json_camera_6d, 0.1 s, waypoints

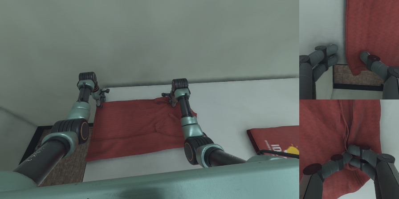R 155 20 832, -1 41 91, -3 -91 41, 0, tips 0 -4 141, 12 6 143, -12 7 143. L -333 22 832, 0 58 81, 10 81 -58, 38, tips 0 28 145, 12 -27 146, -12 -27 147. Base. Head -6 54. Camera 710, 0 -58 -81
{"right": {"position": [0.155, 0.020, 0.832], "rotation": [-1.000, 0.025, -0.019, -0.031, -0.913, 0.406], "gripper": 0.000, "thumb": [0.000, -0.004, 0.141], "index": [0.012, 0.006, 0.143], "middle": [-0.012, 0.007, 0.143]}, "left": {"position": [-0.333, 0.022, 0.832], "rotation": [0.995, -0.084, 0.061, 0.104, 0.809, -0.578], "gripper": 0.038, "thumb": [0.000, 0.028, 0.145], "index": [0.012, -0.027, 0.146], "middle": [-0.012, -0.027, 0.147]}, "base": [0.000, 0.000, 0.000], "head": [-0.099, 0.950]}

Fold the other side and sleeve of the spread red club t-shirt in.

{"right": {"position": [0.155, 0.024, 0.829], "rotation": [-0.999, 0.024, -0.020, -0.030, -0.940, 0.340], "gripper": 0.000, "thumb": [0.000, 0.015, 0.129], "index": [0.012, -0.009, 0.136], "middle": [-0.012, -0.011, 0.135]}, "left": {"position": [-0.333, 0.022, 0.831], "rotation": [0.995, -0.084, 0.061, 0.104, 0.809, -0.578], "gripper": 0.038, "thumb": [0.000, 0.029, 0.145], "index": [0.012, -0.027, 0.146], "middle": [-0.012, -0.028, 0.146]}, "base": [0.000, 0.000, 0.000], "head": [-0.113, 0.952]}
